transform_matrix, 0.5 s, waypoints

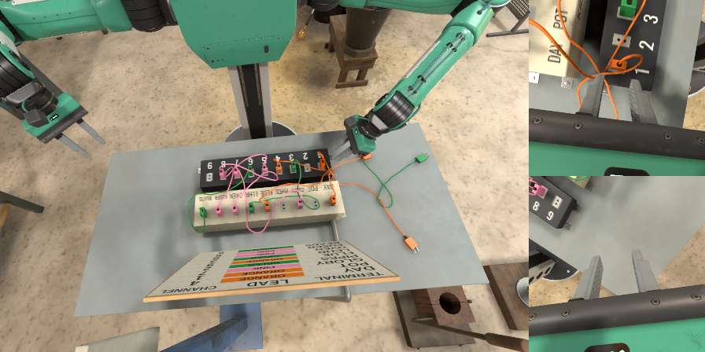R 434 -404 325, 18 19 -97, 69 -72 -1, 38. L 427 262 135, 0 -50 -86, -100 1 -1, 32. Camera 818 36 818, -44 -2 -90, 9 99 -7
right matrix: 0.700 0.690 0.182 0.434 0.665 -0.723 0.185 -0.404 0.260 -0.008 -0.966 0.325; gripper: 0.038
left matrix: -0.015 -1.000 0.003 0.427 -0.864 0.011 -0.503 0.262 0.503 -0.010 -0.864 0.135; gripper: 0.032

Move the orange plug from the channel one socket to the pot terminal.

right matrix: 0.700 0.691 0.182 0.435 0.665 -0.723 0.186 -0.403 0.260 -0.009 -0.966 0.325
left matrix: -0.013 -1.000 -0.004 0.424 -0.861 0.013 -0.508 0.232 0.508 -0.003 -0.861 0.076
